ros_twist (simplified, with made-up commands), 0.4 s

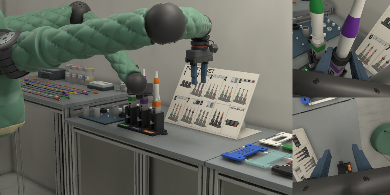R 726 -466 274, 0 0 -100, -100 -7 0, 46. L 752 -106 166, 70 61 -38, 65 -76 0, 37. Camera -619 -1731 591, 64 74 -20, 76 -65 0

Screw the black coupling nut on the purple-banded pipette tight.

right_twist: {linear: {x: 0.001, y: 0.000, z: 0.000}, angular: {x: 0.00, y: 0.00, z: 0.00}}
right_gripper: {position: 0.046}
left_twist: {linear: {x: 0.003, y: 0.003, z: 0.000}, angular: {x: -0.01, y: -0.01, z: -0.55}}
left_gripper: {position: 0.032}
